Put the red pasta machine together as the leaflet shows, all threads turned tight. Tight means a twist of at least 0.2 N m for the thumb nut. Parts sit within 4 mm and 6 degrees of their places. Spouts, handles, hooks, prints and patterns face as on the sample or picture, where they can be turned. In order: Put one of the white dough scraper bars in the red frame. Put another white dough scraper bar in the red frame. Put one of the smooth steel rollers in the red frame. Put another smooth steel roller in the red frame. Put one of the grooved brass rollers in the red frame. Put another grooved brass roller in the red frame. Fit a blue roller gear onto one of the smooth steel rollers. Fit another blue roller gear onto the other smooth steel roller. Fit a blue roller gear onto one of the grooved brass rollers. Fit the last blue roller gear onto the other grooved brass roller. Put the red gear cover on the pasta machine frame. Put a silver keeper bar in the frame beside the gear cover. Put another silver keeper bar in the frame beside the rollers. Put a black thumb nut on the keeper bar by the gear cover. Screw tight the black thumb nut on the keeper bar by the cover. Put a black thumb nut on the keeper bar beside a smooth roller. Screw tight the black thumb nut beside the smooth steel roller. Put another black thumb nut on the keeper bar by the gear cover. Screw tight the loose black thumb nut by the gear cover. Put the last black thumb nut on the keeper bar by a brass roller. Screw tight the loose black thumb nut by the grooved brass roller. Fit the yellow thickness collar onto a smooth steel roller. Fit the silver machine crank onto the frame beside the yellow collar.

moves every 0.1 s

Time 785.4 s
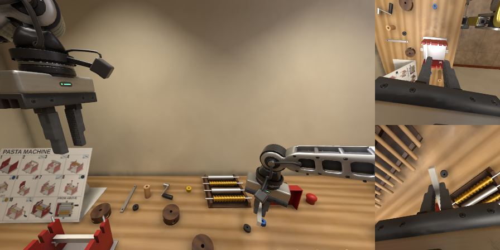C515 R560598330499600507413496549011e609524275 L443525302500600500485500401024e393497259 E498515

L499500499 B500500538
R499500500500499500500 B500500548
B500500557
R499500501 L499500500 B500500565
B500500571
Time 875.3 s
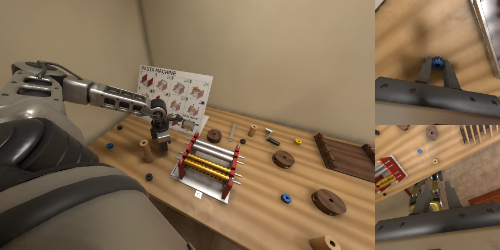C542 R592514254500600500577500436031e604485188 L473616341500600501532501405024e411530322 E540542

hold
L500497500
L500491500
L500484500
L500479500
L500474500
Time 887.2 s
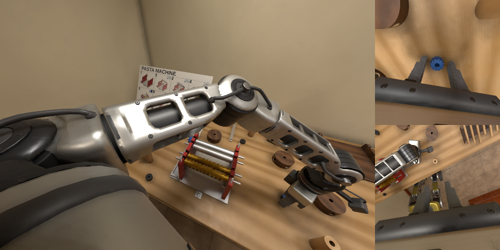C542 R592514254500600500577500436031e604485188 L584617285500600500417500444045e521532305 E540542

L500500500500500500460
L500500500500500500476
hold
L500499500
L500494500
L500488500
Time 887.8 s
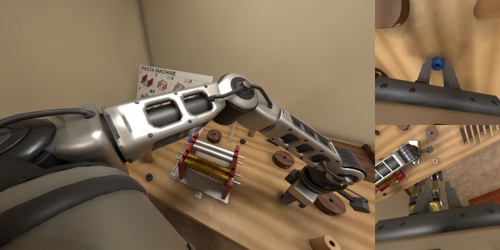C542 R592514254500600500577500436031e604486188 L584615285500600500417500444024e521531305 E540542

L500481500
L500477500
L501472500
L500471500
L500477500
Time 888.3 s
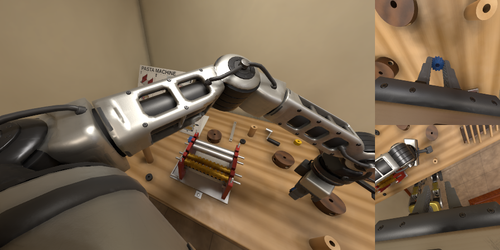C542 R592514254500600500577500436031e604485188 L584601285500600500417500444024e520523307 E540542

L500485500
L500492500
hold
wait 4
L500501499
hold
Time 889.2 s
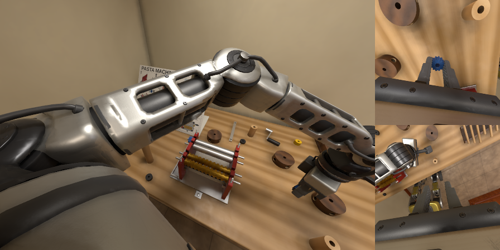C542 R592514254500600500577500436031e604485188 L584599285500600500417500444024e519521307 E540542

L500501500
hold
hold
L497496507498496497500
L493492515496492494500e483488520
L487486527494487491500
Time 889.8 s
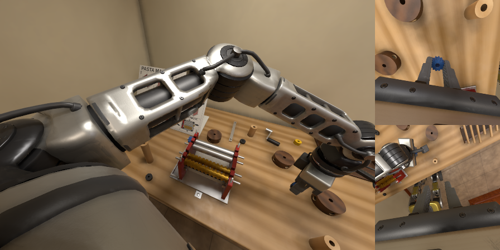C542 R592514254500600500577500436031e604485188 L582597288504600498421502439024e515519311 E540542

L483482535491482489500
L481478542488478487500
L479477544486477487500
L478476545485478487500
L478476546484478488500
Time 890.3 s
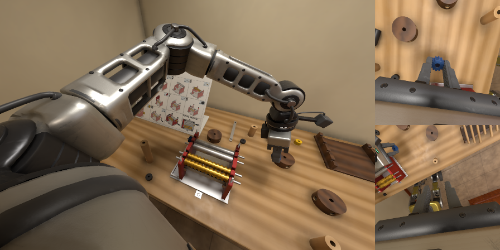C542 R592514254500600500577500436031e604485188 L572586310531594483450500413024e487514332 E540542

L477477544482479489500
L474480541481480490500
L465486533482482492500
L455492525484484493500e437512503
L449496520484486493500e436514497
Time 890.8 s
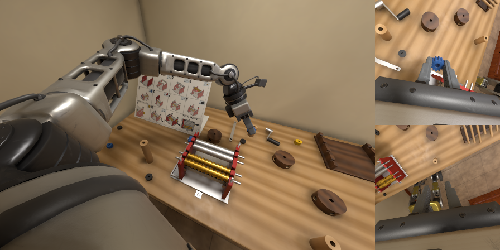C542 R592514254500600500577500436031e604485188 L555577329555578470482476405024e454521339 E540542

L447497518483487494500e435514490
L447498518482487494500
L447497519482488495500
L446497519482489495500
L446497519481489495500
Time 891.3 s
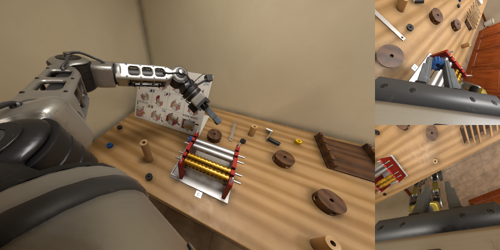C542 R592514254500600500577500436031e604485188 L529574338569562463498450413024e423528330 E540542

L447497519480490495500
L447497518480491495500
L451498516481492496500
L457501511481493496500
L466511499479493496500
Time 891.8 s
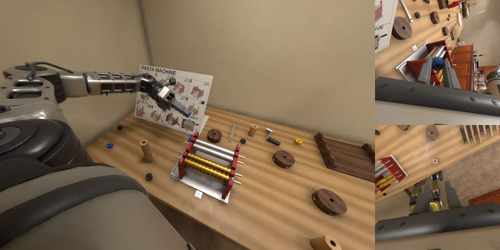C542 R592514254500600500577500436031e604485188 L499573348582538457506420440024e408531320 E540542

L475521487475492495500
L480527479473492495500
L481530476472493495500
L484529476473495495500
L490525478476497495500
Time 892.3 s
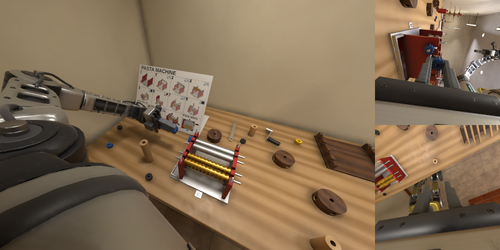C542 R592514254500600500577500436031e604485188 L487587338590508457503401486024e406534318 E540542

L504518482485498497500e512506511
L517512485e510503508
L521506488499500500500
L517505491
L510502496
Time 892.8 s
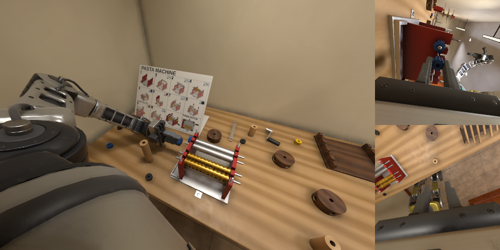C542 R592514254500600500577500436031e604485188 L493593330591500458500400500024e411537322 E540542

hold
hold
hold
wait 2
L502500499
L504500498
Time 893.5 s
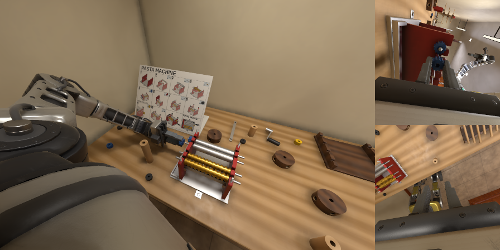C542 R592514254500600500577500436031e604485188 L495594330591500458500400500024e412537322 E540542

L506500497
L505500497
L505500498
L505500498
L505500498
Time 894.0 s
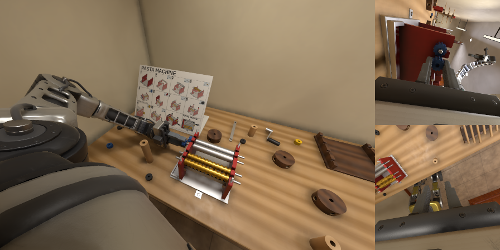C542 R592514254500600500577500436031e604485188 L498594329591500458500400500024e412538323 E540542

L505500497
L505500497
L505500498
L505500498
L505500498
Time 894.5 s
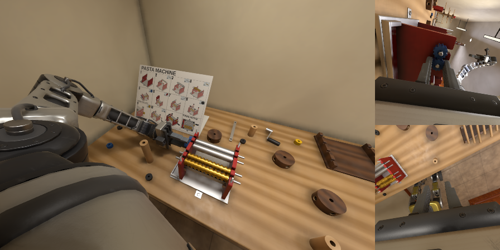C542 R592514254500600500577500436031e604485188 L500594327591500458500400500024e413538323 E540542

L503500498
hold
L500500500
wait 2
L500500500500500500514
hold
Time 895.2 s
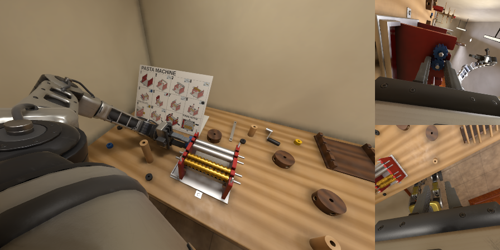C542 R592514254500600500577500436031e604485188 L501594327591500458500400500037e413538324 E540542

hold
hold
L496500502
L489500505
L482498509
L478496510
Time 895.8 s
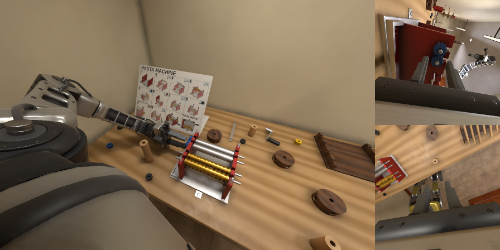C542 R592514254500600500577500436031e604485188 L497593329591500458500400500038e412537323 E540542

L479492511503500500500
L485486513508499500500
L493482514516497501500
L499480514525496501500
L501479515530496502500
